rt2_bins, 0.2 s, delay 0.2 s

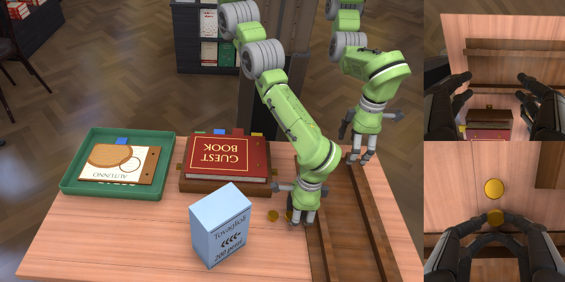R 596 63 858, 0 0 -100, -100 -4 0, 23, tips 18 -17 146, 18 22 147, -18 5 141, -18 -5 141. L 435 205 984, 0 -1 -100, 100 4 0, 79, tips 18 48 146, 18 -48 146, -18 -48 147, -18 48 146. Base. Camera 1095 -113 1609, -71 -9 -69, -12 99 0

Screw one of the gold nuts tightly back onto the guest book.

0 128 128 147 128 128 128 239 128 128 128 128 128 128 128 128 128 128 128 128 128 128 128 128 128 128 94 128 128 128 128 128 128 128 128 128 128 128 128 128 128 128
